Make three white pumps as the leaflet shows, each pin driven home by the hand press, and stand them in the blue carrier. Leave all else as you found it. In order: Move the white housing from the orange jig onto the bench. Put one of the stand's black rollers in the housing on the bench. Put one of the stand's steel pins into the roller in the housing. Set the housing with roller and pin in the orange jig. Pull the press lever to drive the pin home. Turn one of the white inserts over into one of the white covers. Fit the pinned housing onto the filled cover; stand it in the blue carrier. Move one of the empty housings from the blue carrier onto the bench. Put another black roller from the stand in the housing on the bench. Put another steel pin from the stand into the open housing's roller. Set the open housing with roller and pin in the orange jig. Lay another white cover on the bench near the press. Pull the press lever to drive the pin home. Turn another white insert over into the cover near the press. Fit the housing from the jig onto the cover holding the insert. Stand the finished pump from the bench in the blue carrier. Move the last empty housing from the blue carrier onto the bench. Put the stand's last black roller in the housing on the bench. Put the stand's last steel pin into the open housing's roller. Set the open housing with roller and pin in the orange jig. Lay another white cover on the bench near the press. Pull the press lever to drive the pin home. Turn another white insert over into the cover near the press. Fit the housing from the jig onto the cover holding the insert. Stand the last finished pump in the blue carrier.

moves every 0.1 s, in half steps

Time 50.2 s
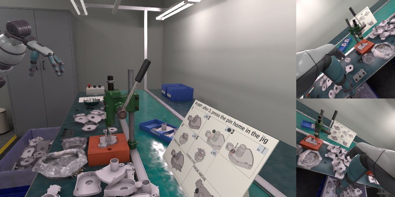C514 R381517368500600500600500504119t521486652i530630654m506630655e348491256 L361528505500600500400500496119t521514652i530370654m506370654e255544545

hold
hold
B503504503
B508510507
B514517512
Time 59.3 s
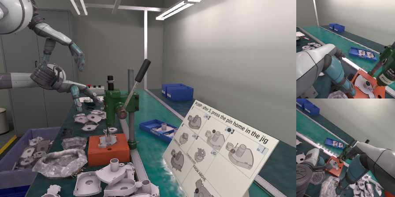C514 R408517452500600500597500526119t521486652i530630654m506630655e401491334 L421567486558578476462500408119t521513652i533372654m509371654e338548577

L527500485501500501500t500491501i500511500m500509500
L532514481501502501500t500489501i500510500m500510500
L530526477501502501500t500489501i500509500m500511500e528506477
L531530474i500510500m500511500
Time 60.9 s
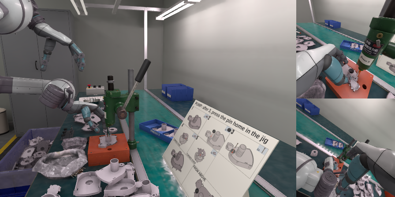C514 R408517452500600500597500526119t521486652i530630654m506630655e401491334 L440588466558578476462500408048t522476653i533407655m509408654e358559558

L507510493t500502500
L503504497
hold
hold
hold
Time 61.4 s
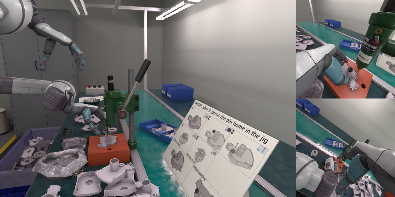C514 R408517452500600500597500526119t521486652i530630654m506630655e401491334 L441589465558578477463500407052t521478653i534406655m509406655e358560557

hold
hold
L511514503t500496500i500504500m500504500
L520526503t500495500i499503500m500502500
L524532502t501479496i499511498m500510497
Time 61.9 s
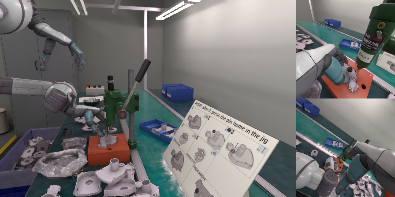C514 R408517452500600500597500526119t521486652i530630654m506630655e401491334 L443593466558578477463500407044t522474653i533409655m509409654e358561556

L521526496t500499500i500503500m500502500
L519526493t500496500i500504500m500503500e505508490
L516524493t499508502i500498501m500498501e506506489
L510514496
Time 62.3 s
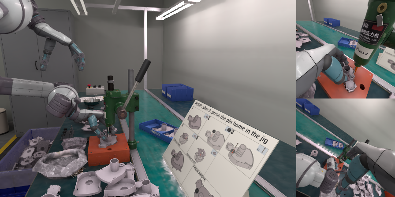C514 R408517452500600500597500526119t521486652i530630654m506630655e401491334 L447598465558578477463500407037t521470653i533413655m509412654e359563555

hold
L501500499
hold
L500500500
Lt501495500i500504500m500503501
Lt501491500i500508500m500506501
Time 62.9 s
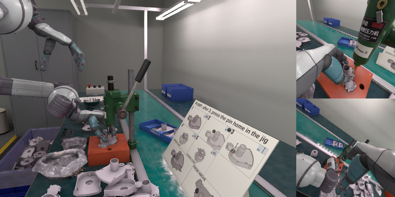C514 R408517452500600500597500526119t521486652i530630654m506630655e401491334 L448598464558578477463500407040t521473653i533412655m509412654e359564554

Lt500489500i500510500m500509500
Lt500493500i500506500m500511500
Lt500501500i500506500m500506500
Lt500498499i500502499m500501499
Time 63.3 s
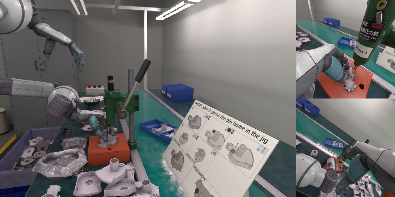C514 R408517451500600500597500526119t521486652i530630654m506630655e401491334 L447598464558578477463500407023t521465654i533421655m509422655e359563554

Lt501488497i500505498m500503498
Lt502479494i499508497m499507496
Lt502474492i498511497m499510496
hold
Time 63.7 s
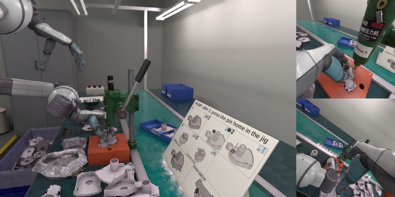C514 R408517451500600500597500526119t521486652i530630654m506630655e401491334 L447598464558578476463500407020t521463653i533424655m509422654e359564554

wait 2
L501496501
L501486501
L501476501
L499472501
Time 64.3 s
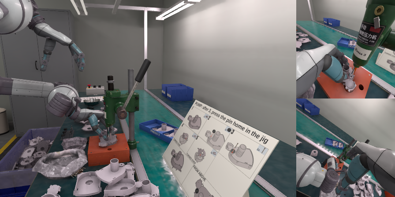C514 R408517452500600500597500526119t521486652i530630654m506630655e401491334 L448596464558578476463500407020t521463653i533423655m509423654e360563554

L499478501
hold
L487498504e496494507
L463500513e484496521
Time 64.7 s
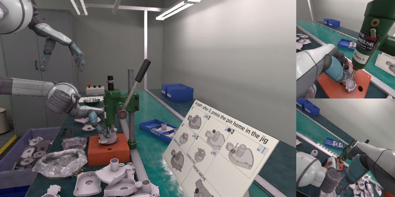C514 R408517452500600500597500526119t521486652i530630654m506630655e401491334 L447593465558578477463500407019t521463653i533423655m509422654e359561555

L443496524500502500500e468494539
L437492532500506500500e455494551
L450482549500516500500e433484569
L474474571500528500500e405470592
